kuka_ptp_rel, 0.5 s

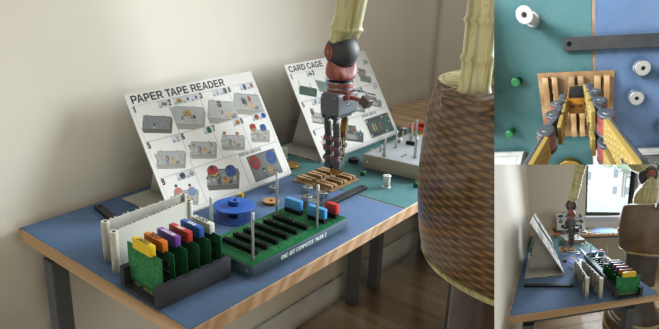R joints -7 48 21 97 0 13 -18, 561 66 65, 0 0 -100, -41 91 0, 20. Torso joints 357. Base. Camera -691 822 538, 88 -36 -32, -38 -93 -1

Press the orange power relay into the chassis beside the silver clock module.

PTP_REL {A1 -8.33, A2 -7.98, A3 1.76, A4 7.96, A5 -0.35, A6 -1.68, A7 8.67}
GRIP(0.0)
